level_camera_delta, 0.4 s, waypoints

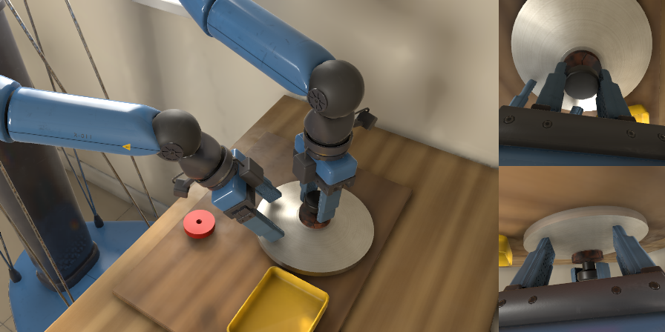R 40 584 500, 65 76 0, 0 0 100, 76. L 112 558 500, 0 100 0, 47 0 -88, 40. Base. Camera 627, 0 69 73, 100 0 0

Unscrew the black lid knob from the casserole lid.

R500507500500500501501 L501500499500397500489 B500500500
